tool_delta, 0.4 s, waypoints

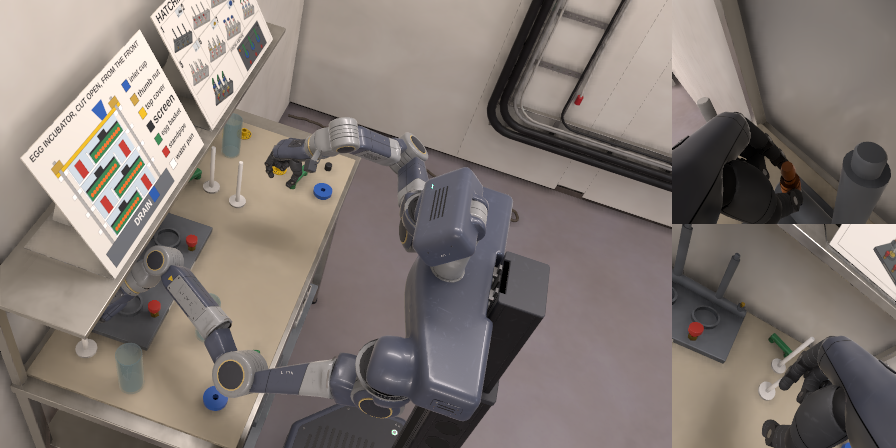R 74 1242 1216, -8 100 0, -90 -7 43, 20, tips 15 23 124, 16 72 125, 7 43 74, -10 40 66, -21 39 59. L -338 1405 901, -44 86 26, 63 9 77, 9, tips 14 -30 125, 15 -63 126, 6 -44 69, -10 -40 61, -22 -40 55. Base. Camera 2344, 13 75 65, 99 -17 0

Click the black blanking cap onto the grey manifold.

R432492534492507530502t500499500i500501500m500500500r500500500l501500499 L496507481502499501516t501511499i500488499m500501503r500500502l501501503
